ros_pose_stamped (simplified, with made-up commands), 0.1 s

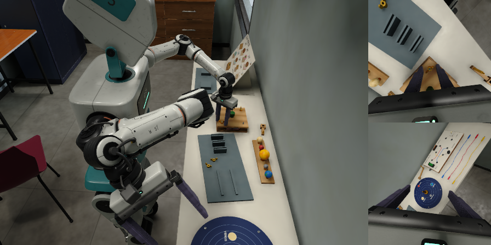R 312 -464 403, 55 -15 -82, -78 -42 -45, 128. L 465 318 60, 0 0 -100, -80 60 0, 43. Base. Camera 351 -745 986, -6 74 -67, 100 8 -1
right_pose: {position: {x: 0.3116, y: -0.4644, z: 0.4027}, orientation: {x: -0.793, y: 0.529, z: -0.286, w: 0.095}}
right_gripper: {position: 0.1280}
left_pose: {position: {x: 0.4654, y: 0.3176, z: 0.0602}, orientation: {x: 0.450, y: -0.893, z: -0.001, w: 0.002}}
left_gripper: {position: 0.0427}
base: {forward: 0.0000, left: 0.0000, turn_left: 0.000}

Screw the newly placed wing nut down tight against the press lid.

right_pose: {position: {x: 0.3116, y: -0.4644, z: 0.4028}, orientation: {x: -0.793, y: 0.529, z: -0.286, w: 0.096}}
left_pose: {position: {x: 0.4653, y: 0.3176, z: 0.0602}, orientation: {x: 0.655, y: -0.755, z: 0.000, w: 0.002}}
